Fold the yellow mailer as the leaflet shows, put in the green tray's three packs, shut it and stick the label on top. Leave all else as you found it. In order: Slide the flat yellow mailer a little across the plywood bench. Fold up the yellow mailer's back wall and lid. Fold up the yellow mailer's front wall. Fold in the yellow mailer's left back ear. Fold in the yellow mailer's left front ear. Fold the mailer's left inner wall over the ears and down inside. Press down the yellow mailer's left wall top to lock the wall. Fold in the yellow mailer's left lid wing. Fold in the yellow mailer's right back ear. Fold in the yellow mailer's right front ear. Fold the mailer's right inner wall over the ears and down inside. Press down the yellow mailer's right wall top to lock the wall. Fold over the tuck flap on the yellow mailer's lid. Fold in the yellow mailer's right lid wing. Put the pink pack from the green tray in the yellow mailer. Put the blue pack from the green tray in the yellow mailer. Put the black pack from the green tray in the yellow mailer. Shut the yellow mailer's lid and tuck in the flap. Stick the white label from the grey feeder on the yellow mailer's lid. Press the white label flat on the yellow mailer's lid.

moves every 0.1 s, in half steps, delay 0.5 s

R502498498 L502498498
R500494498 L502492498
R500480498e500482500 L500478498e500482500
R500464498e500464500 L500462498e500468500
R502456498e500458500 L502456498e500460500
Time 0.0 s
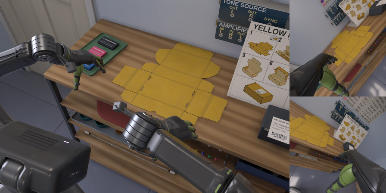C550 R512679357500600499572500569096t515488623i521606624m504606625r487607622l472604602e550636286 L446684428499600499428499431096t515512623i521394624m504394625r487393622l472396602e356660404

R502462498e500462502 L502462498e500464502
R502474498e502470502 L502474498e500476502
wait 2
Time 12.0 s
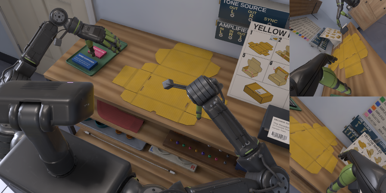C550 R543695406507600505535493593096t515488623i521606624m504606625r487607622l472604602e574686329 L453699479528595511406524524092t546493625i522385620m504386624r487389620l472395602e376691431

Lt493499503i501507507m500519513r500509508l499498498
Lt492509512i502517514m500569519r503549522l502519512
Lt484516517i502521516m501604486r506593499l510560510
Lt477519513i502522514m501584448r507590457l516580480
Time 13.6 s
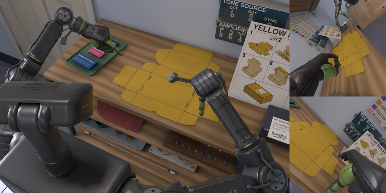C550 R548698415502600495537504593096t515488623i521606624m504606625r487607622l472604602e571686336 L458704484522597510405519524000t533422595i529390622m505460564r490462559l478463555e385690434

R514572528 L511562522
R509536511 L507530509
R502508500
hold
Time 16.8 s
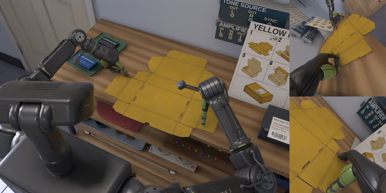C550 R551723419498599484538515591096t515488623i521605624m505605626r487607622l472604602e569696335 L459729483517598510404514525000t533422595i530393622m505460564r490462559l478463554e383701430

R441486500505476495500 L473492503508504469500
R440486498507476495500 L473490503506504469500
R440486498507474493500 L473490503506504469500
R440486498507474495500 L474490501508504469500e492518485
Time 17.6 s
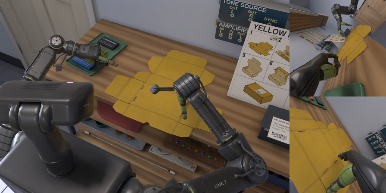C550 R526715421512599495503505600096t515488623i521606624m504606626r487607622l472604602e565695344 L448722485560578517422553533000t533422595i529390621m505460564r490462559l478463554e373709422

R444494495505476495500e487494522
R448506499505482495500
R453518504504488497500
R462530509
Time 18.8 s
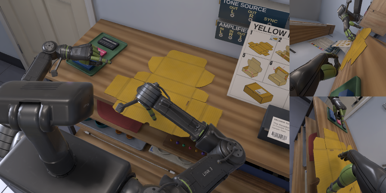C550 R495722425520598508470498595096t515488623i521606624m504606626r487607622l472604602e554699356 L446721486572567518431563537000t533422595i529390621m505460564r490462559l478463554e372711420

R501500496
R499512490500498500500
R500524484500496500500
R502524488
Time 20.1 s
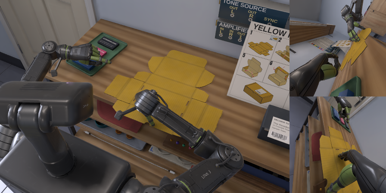C550 R494729423519598509468498595096t514487623i521606624m504606626r487607622l472604602e553703354 L445721486572567518431563537000t533422595i529390621m505460564r490462559l478463554e372711420

R497504490532500484500t503502501m500500501e500516484 L511504508
R499504490532500484500i501500500e500516484 L513504508
R499504492532500484500t504502501e498522484 L513506508
R499506492532500484500e496524483 L511506508500498500500
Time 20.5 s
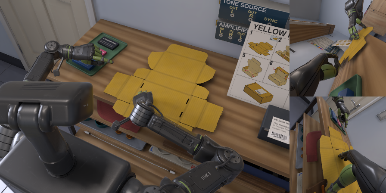C550 R493728423530591529467481593096t514487623i521606624m504607625r487607622l472604602e553707352 L448722488572567518431563537000t533422595i529390621m505460564r490462559l478463554e376711422

R499506494530500484500 L517502506
R501506496519500490500t504503501 L546500490
R502504498 L578496472
L593494466
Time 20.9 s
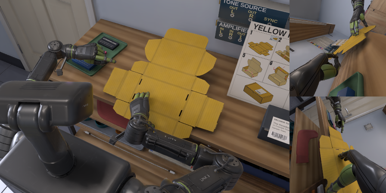C550 R493728422541577549464464586096t514487623i521606624m504607626r487607622l472604602e553710349 L451724490572567518431563537000t533422595i529390621m505460564r490462559l478463554e379710423

L595490468
L594486474497502496500
L593482480491504491500e553502509
Rt504503501 L593478486488504486500e559496510
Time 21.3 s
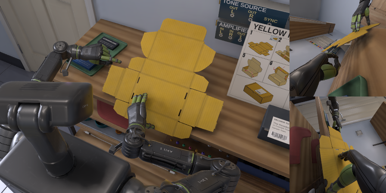C550 R492728421546566559461455580096t514487623i521606624m504607626r487607622l472604602e552713347 L458724489572567519431563536000t533422595i529390621m505460564r490462559l478463554e382711424

L588470489488504484500
Ri500499500 L569454497486504480500
R504504503500500502500 L544444502485504476500
R503504504487500506500 L518464498490502485500
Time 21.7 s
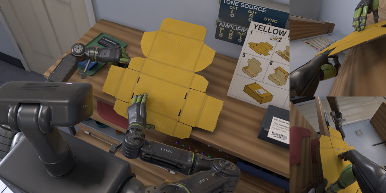C550 R492728421546566559461455580096t514487623i521606624m504607626r487607622l472604602e552713347 L481722482574566515434566535000t533422595i529390621m505460564r490462559l478463554e393715424

R507504507474500513500i500501500 L501492492496502497500
R507506509468500516500t505504502 L493508491497504504500
R509508511468502516500t505504501i500502499m501500500 L493510489499504506500
R509510511466502516500i500502499 L493508489499504504500
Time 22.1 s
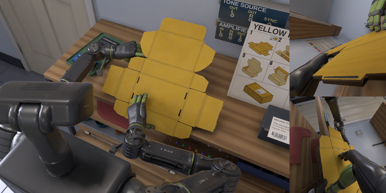C550 R492727421546566559461455580096t515487623i521605624m504607626r487607622l472604602e552713347 L496714481582557507444577530000t533422595i529390621m505460564r490462559l478463554e404714426

R509512511463502517500t504504501e504476517 L493510489499504504500
R509514511463502517500t503504501i501504499 L493510489499504504500
R509516509462502515500t503504501 L493506489499504504500
R509518507462502515500t502505501i501505498m502500502 L493506489499504504500i501498500
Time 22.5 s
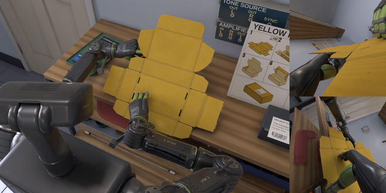C550 R493727421539579547464466587096t515488623i521604625m503607625r487607622l472604602e553711349 L497712480583555502446580528000t533422595i528391621m505460564r490462559l478463554e407713426

R507520507463504517500t501504501m502500502 L494506487499506504500
R498516502472516516500m502500502 L492498481499508508500i501498499
R490512497480530514500t501503500 L489492474496510512500i501497499
R485508494486536512500 L488492470494512511500
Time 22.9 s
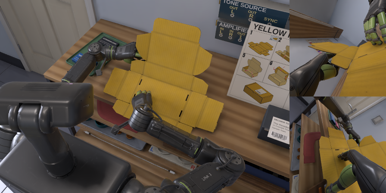C550 R493727423528592528467482593096t517488623i521604625m503606624r487607622l472604602e554706352 L495715477581558500444578528000t533422595i528391622m505460564r490462559l478463554e405714426

R485506494490536511500 L488494470492514511500i500499499
R487512492503528510500t499498500i500504498m501498501 L488494470492514511500t500500499i500502500
R491520491517522510500t498497500m501497501 L490496472494512511500i499503500
R493524489525520509500m501496501 L491500475496510514500t500499498
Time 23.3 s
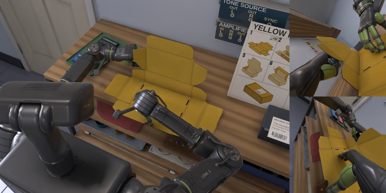C550 R493728423517598507475497597096t515489623i522605624m504607625r487607622l472604602e553704355 L494716474578562494442576530000t533422595i529390622m505460564r490462559l478463554e404714426

R493526491529518508500t499498500m500496501 L491502475498510516500
R497528494532512504500i500504498m499495501e505532464 L491502477502508518500
R501528496532506500500 L493502479504506519500t501499499
R502528498533504496500i500504498m499495501 L492504481502504518500e485486506
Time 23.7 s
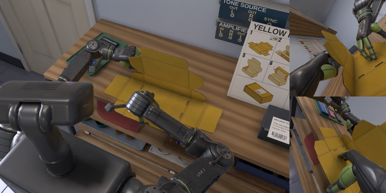C550 R489729423509599506499494600096t517490623i521605625m505609625r487607622l472604602e548707358 L490716468571568483439572532000t532423595i529389621m505460564r490462559l478463554e401712427

R500530500533504496500m499495501 L492506481502504518500t501499499e485486506
R502528500535502497500 L494508483504504517500
R502528502535502497500m499495501 L496508483504504517500
R501528504534504499500m499495501 L498510486504504519500t501500500
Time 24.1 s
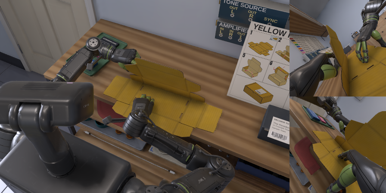C550 R488733422507595531510469595096t516488623i521605624m505608625r487607622l472604602e548715351 L488717463561576479432564536000t532422594i529390621m505460564r490462559l478463554e399710428

R503528506534504499500 L498512488504502519500
R503528508535502497500m499495501e487522474 L497514490504502519500
R503526508533502496500e486518482 L499514490504502519500t501501501i500501501
R503518504518502498500m499494501e489512490 L499516492504502519500
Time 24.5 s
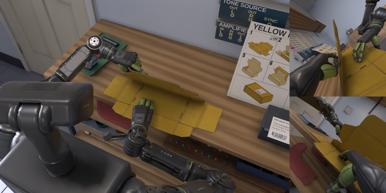C550 R488737424510582556510443582096t516488623i521606624m505607625r487607622l472604602e548722342 L486719459549584479425554539000t532421593i529390621m505460564r490462559l478463554e397707429

R502512500504502501500i501503498 L499516492504502517500t500501502
R502508500 L499518492502502514500
Rm499493501 L499522490502502512500i501504502
Rm499492501 L499520492t499500500i502506502
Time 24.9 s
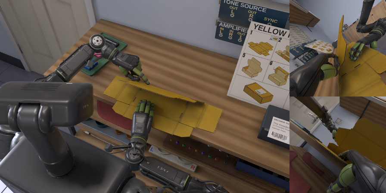C550 R488741426513560579509420559096t516488623i521607624m504607625r487607622l472604602e545729333 L484723457535592480419540542000t533421593i528389621m505460564r490462559l478463554e397704431

L502514498505502505500
L512494520513498496500i503508503
Rm499492501 L519472543520494486500
Rm499491501 L522466561524490485500i501508503
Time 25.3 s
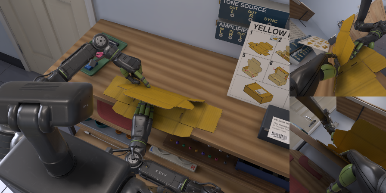C550 R487742427514557581509418557096t516488623i521608623m504608625r487607621l472604602e544730333 L484725456527594481416533543000t533422594i527386620m505460564r490462559l478463554e398703431

L517470571526490487500i501507502
L495482570522492489500i500505502
Rm500491501 L469488568518492486500i499498500
L440490557519490480500i499495499
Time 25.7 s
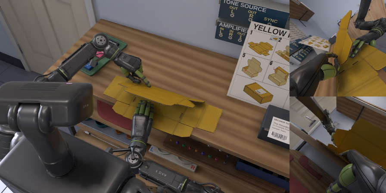C550 R487742427514558581509418557096t515487623i521608623m504608625r487607621l472604602e544730333 L486723461532594488417534543000t532422594i530389621m505460564r490462559l478463554e399702432

R502504498m500490501 L421486534521488479500i499497499e419520483
R501490496m499490502 L425474490514492486500i499498499
R499474494i501503498 L436458451
R496468485i500502499 L444452432
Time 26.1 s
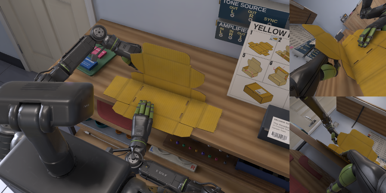C550 R488742427514558581509418557096t515487623i521608623m504608625r487607621l472604602e544730333 L486719475540592503417535543000t532422594i530396623m505460564r490462559l478463554e402699433

R493468477i500501500m500500501 L450454433
R488474472i499500500m501506499e500500500 L469472458
R486482472m501507499
R492490481m501506499
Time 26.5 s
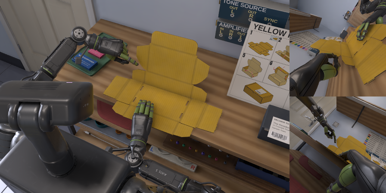C550 R487739426514559580510419558096t515487623i521606624m503600626r487607622l472604602e545729333 L469713478551585516419540542000t532422594i528391622m505460564r490462559l478463554e382703428

hold
hold
hold
hold
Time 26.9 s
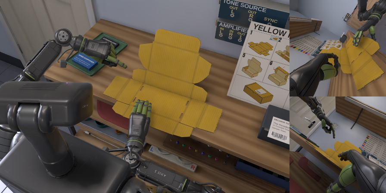C550 R485734422514559580510419558096t515488623i521606624m504602626r487607622l472604602e545729333 L462707469551585516419540542000t532422594i528390622m505460564r490462559l478463554e372702425

hold
B495500500
B482500501
B466500501
B455500502
L495492489 B453500502
